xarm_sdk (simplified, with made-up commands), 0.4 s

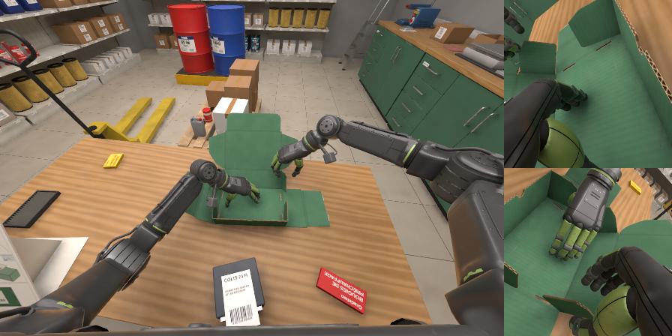R 519 -135 915, -1 -1 -100, 8 100 -1, 41, tips 15 19 124, 21 75 125, 4 75 125, -12 76 122, -28 78 109. L 459 30 815, 1 -2 -100, -16 99 -2, 96, tips 15 12 123, 21 -106 124, 4 -106 125, -13 -107 122, -28 -104 102. Base. Head -1 48. Camera 101 -2 1413, 67 -1 -74, -2 -100 0
right.set_servo_cartesian([518.8, -135.4, 914.6, -179.4, -0.3, 175.5])
right.set_gripper_position(367)
right.move_thumb(15.0, 18.6, 124.3)
right.move_index(21.1, 74.8, 125.3)
right.move_middle(4.4, 75.1, 125.2)
right.move_ring(-12.4, 75.8, 121.8)
right.move_little(-27.7, 77.6, 109.3)
left.set_servo_cartesian([459.4, 30.3, 815.5, -178.6, 0.1, -171.1])
left.set_gripper_position(850)
left.move_thumb(15.0, 12.2, 122.7)
left.move_index(20.8, -106.0, 124.1)
left.move_middle(3.8, -106.2, 125.1)
left.move_ring(-12.8, -107.2, 121.8)
left.move_little(-28.4, -104.1, 102.4)
base.move(0.0, 0.0, 0.0)
head.move(-1.0, 47.9)

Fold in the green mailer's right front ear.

right.set_servo_cartesian([518.8, -135.8, 885.0, -179.4, -0.4, 175.5])
right.set_gripper_position(365)
right.move_thumb(14.9, 18.5, 124.3)
right.move_middle(4.4, 75.2, 125.3)
right.move_ring(-12.4, 75.7, 121.8)
right.move_little(-27.6, 78.0, 109.3)
left.set_servo_cartesian([458.1, 31.5, 810.0, -180.1, -0.4, -171.0])
left.move_thumb(15.9, 10.2, 122.6)
left.move_index(21.1, -105.3, 124.8)
left.move_middle(3.4, -107.2, 125.9)
left.move_ring(-13.0, -107.3, 121.3)
left.move_little(-28.3, -104.3, 102.4)
base.move(0.0, 0.1, 0.0)
